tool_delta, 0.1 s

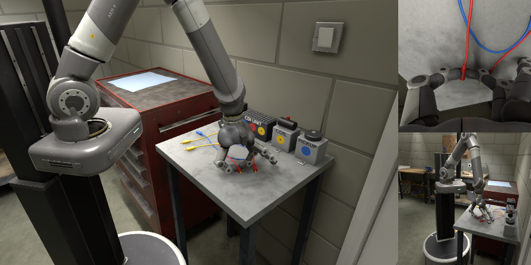R 109 501 656, 11 99 -5, 94 -9 34, 5, tips 0 -18 156, 30 117 163, 0 11 158, -30 117 163. Base. Camera 1356, -2 47 88, 100 5 0

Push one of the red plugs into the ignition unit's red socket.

R500502486500500500495t500518490i500492505m500474481r500492505 B500500500
